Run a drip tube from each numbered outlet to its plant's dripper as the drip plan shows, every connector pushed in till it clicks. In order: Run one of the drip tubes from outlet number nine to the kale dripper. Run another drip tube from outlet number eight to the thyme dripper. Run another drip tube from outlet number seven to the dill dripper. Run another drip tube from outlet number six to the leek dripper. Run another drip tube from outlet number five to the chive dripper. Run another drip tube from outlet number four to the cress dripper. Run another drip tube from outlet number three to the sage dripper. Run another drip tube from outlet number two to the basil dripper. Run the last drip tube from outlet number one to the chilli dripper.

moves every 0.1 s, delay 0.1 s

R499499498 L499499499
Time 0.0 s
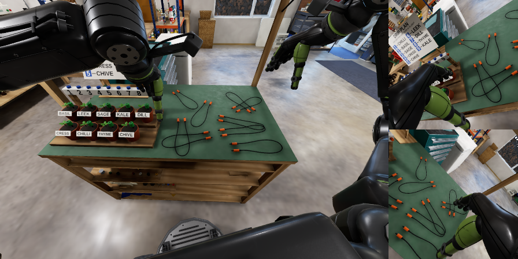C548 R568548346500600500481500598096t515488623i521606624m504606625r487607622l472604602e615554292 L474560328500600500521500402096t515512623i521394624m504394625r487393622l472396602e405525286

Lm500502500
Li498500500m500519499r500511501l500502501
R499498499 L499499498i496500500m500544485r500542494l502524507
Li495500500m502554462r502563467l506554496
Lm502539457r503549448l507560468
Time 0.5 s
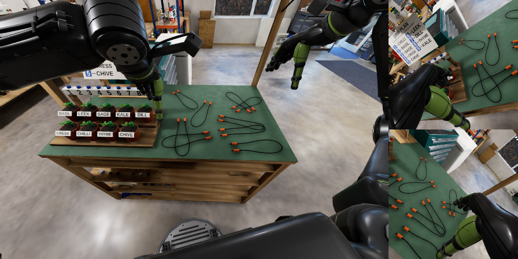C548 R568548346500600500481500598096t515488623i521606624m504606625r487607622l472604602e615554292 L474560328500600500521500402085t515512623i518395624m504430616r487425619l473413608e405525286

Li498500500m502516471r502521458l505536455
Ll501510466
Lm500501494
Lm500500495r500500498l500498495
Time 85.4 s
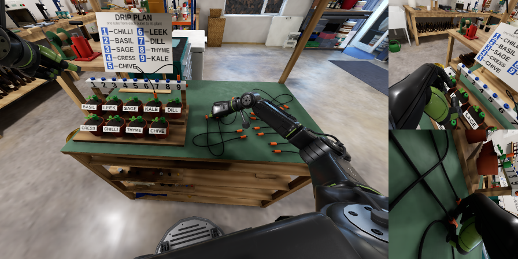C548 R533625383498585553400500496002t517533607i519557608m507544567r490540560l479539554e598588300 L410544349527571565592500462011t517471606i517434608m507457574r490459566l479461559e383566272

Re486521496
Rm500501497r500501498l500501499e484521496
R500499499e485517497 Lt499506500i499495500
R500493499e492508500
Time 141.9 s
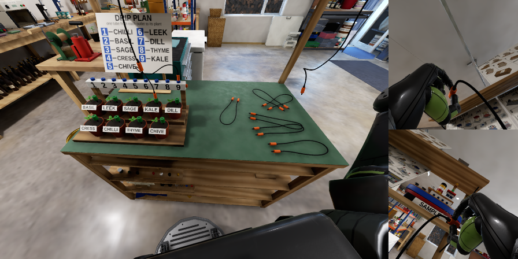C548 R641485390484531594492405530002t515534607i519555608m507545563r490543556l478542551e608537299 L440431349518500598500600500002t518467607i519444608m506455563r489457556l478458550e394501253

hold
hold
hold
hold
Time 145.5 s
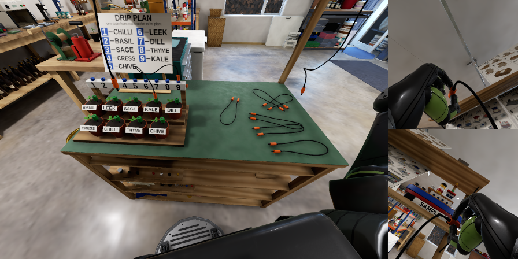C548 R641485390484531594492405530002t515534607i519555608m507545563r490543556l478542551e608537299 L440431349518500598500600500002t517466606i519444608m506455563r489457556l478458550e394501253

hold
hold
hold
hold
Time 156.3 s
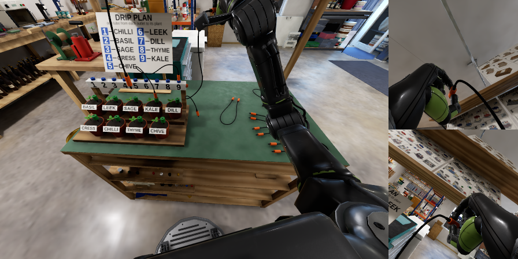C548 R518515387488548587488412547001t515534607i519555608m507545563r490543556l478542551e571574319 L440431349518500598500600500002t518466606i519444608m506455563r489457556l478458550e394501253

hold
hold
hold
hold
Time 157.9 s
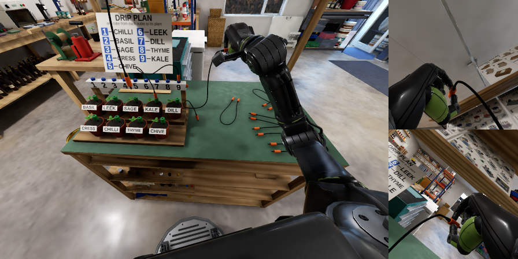C548 R531544381496568574484427566001t514534606i519556608m507545563r490543556l478542551e585584311 L440431349518500598500600500002t517466606i518444608m506455563r489457556l478458550e394501253

R508545480485502494500
R507545479485502495500
R508545479485502495500
R508545478484502494500
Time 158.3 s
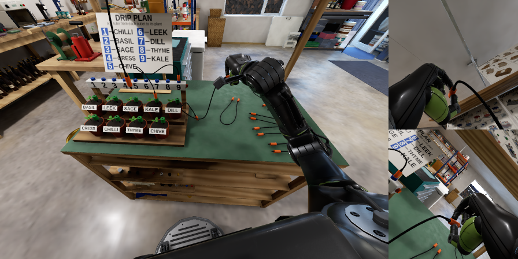C548 R535565372504582557481444581001t513535606i519556608m507545563r490543556l478542551e590590305 L440431349518500598500600500002t517466606i518444608m506455563r489457556l478458550e394501253

R509544478484502494500e510507489
R510544479485503494500e511507488
R511544478485503494500t503510496i503486490
R511544478484502494500
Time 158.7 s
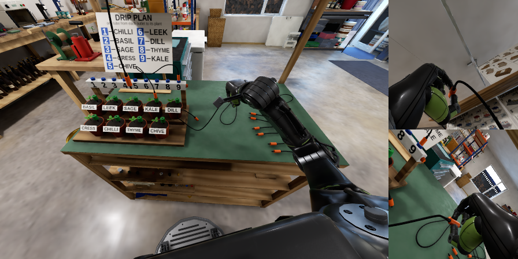C548 R540586362513592537480466592001t513535606i519556608m507545563r490543556l478542551e595593299 L440431349518500598500600500002t517466606i518444608m506455563r489457556l478458550e394501253

R512544478484502494500
R514544479485502494500
R515544481487502495500
R517544484489502496500
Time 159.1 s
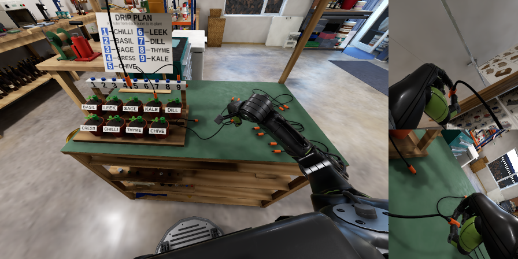C548 R547608351523597512482492598001t514534606i519556608m507545563r490543556l478542551e600598290 L440431349518500598500600500002t517466606i518444608m506455563r489457556l478458550e394501253

R516538488493501497500
R515530492496501498500
R511522496
R508515498500500500500
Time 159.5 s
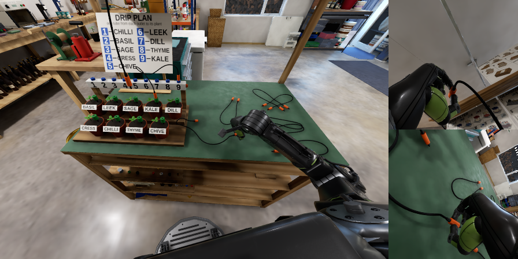C548 R553622347526597504483500599001t514534606i519556608m507545563r490543556l478542551e605600283 L440431349518500598500600500002t517466606i518444608m506455563r489457556l478458550e394501253

R504507498
hold
hold
hold
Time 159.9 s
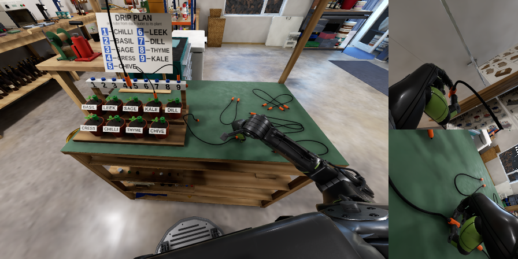C548 R554625347526597504483500599001t514534606i519556608m507545563r490543556l478542551e607600280 L440431349518500598500600500002t517466606i518444608m506455563r489457556l478458550e394501253

hold
Lt502496498
R499499500
hold
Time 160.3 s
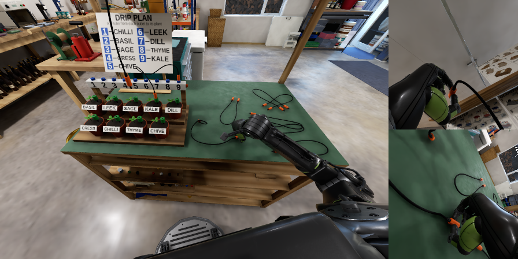C548 R554625347526597504483500599001t514534606i519556608m507545563r490543556l478542551e607600280 L440431349518500598500600500002t517466606i518444608m506455563r489457556l478458550e394501253

hold
hold
hold
hold
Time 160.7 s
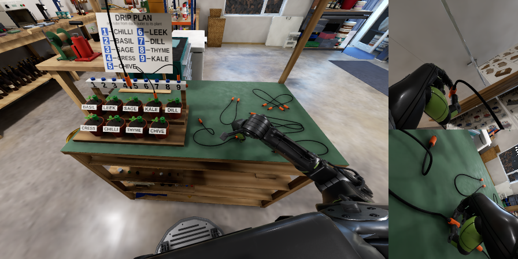C548 R554625347526597504483500599001t514534606i519556608m507545563r490543556l478542551e607600280 L440431349518500598500600500002t518466606i518444608m506455563r489457556l478458550e394501253

hold
hold
hold
hold
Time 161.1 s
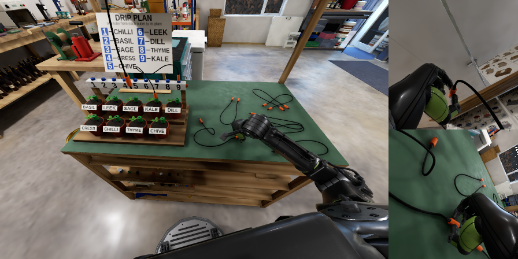C548 R554625347526597504483500599001t514534606i519556608m507545563r490543556l478542551e607600280 L440431349518500598500600500002t518466606i518444608m506455563r489457556l478458550e394501253

hold
hold
hold
hold
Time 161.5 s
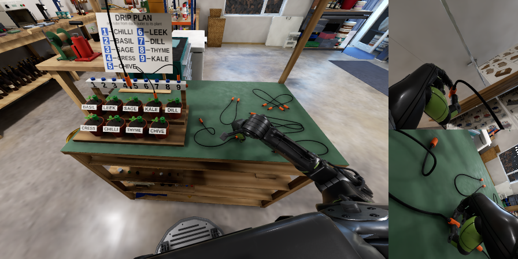C548 R554625347526597504483500599001t514534606i519556608m507545563r490543556l478542551e607600280 L440431349518500598500600500002t518466606i518444608m506455563r489457556l478458550e394501253

hold
hold
hold
Rt504510496i503486489
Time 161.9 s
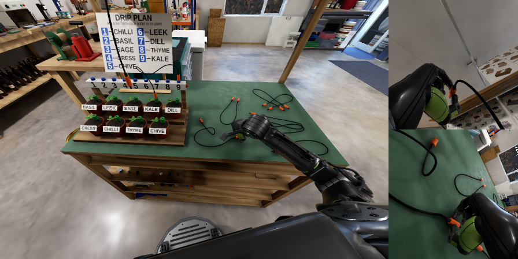C548 R554625347526597504483500599001t514534606i519556608m507545563r490543556l478542551e607600280 L440431349518500598500600500002t518466606i518444608m506455563r489457556l478458550e394501253

hold
Rt502508497i502489492 L501499498
Rt500503499i501496498 L504501500
Rt499499500i499501500 L508502503
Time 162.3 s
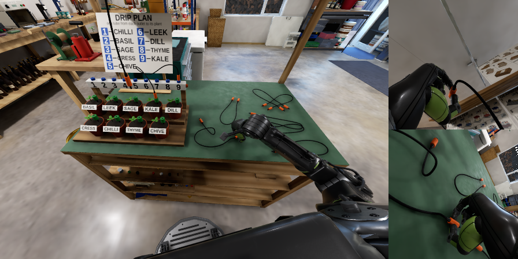C548 R554625347526597504483500599001t514534606i521556608m507545563r490543556l478542551e607600280 L441431349518500598500600500002t518466606i518444608m506455563r489457556l478458550e394501254

Rt499497500i497503500 L510503504500501500500
Rt500495500i499505500 L512504504
Rt500487501i498516499m500499505r500498504l500498504 L513504505
R500497498t502489501i498513499m500499506r500499503l500499503 L514504505500501500500
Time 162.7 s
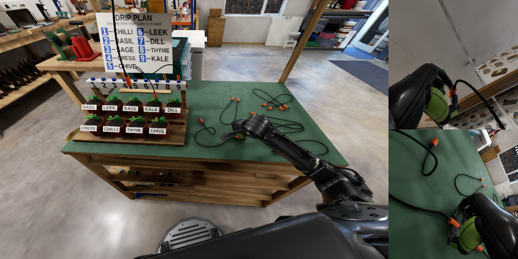C548 R554625347526597504483500599008t514530606i518561608m507545563r490543556l478542551e607600280 L445433351519500598500600500002t518466606i518444608m506455563r489457556l478458550e395501256

R500487498t502495499m500500506r500498506l501498505 L516506507
R500476499i499501500m499500506r500499504l501500503 L519506508500501500500e509500512
R499465501500501503500t501502499m499499505r500500504l500500503 L521507509501502500500e510500513
R498459502500502506500t501501500i500499500r500500502l500500502 L523508510e511502515
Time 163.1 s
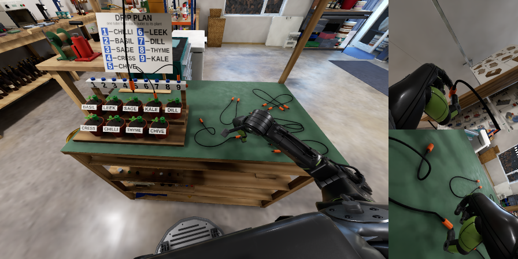C548 R554618347525597504483500599021t516522606i517572608m506544571r490541562l478540556e607598282 L453435355520500598500600500002t518466606i518444608m506455563r489457556l478458550e399502261

R496464503500503510500m500500502r500500502 L526510511500502500500
R495472504500504513500r500500502l500500501 L530511513
R495478505500505514500r500500502l500500501e499498504 L534512516500502499500
R495481505501505515500r500499501 L538513517500503500500
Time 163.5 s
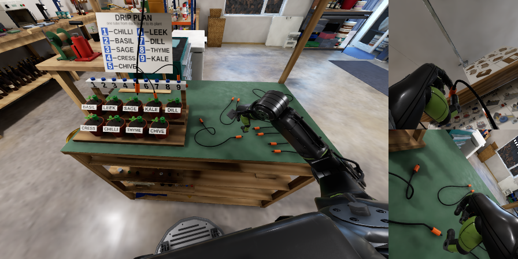C548 R552604349509600504489497599019t517523606i517571608m506544574r490541565l478540558e605596287 L466440361523500597500600500002t518466606i518444608m506455563r489457556l478458550e404503268

R496482505501505515500r500499501 L538514518e526506523
R495482505500506514500 L537514517501502500500e527506522
R494481505500506514500l501499501 L534513515501502499500e526507521
R494481505501505515500 L530511514500502499500e526507518
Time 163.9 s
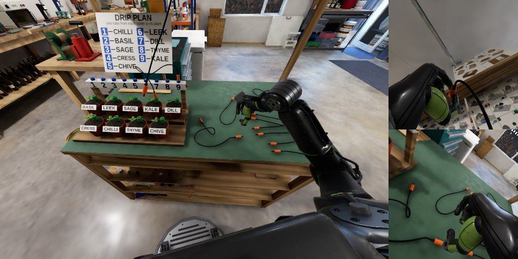C548 R549596351487599505498495600019t517523606i517571608m506544574r490540566l478540559e604596288 L483447369526500596500600500002t518466606i518444608m506455563r489457556l478458550e415505278

R494482504501505515500 L527510512500502500500e524507515
R495483504500505514500 L524509510500502500500e522507513
R495482505500505514500 L521507509e520507511
R494482505501505514500 L518506508501501500500e519506510
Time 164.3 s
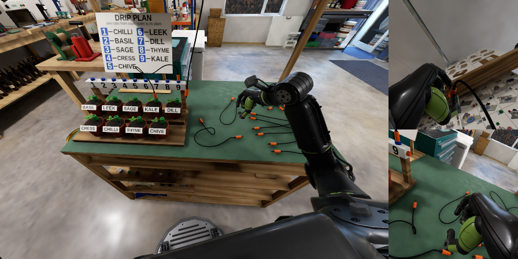C548 R546589354466594507507495600019t517523606i517571608m506544574r490540566l479539560e601598289 L495452375529500596500600500002t518466606i518444608m506455563r489457556l478458550e426508285

R494482504501505515500 L516506507501501500500
R494483504500505515500 L514505505500501500500
R494483504500505514500 L512504504
R494483504501505514500 L510503504500501500500
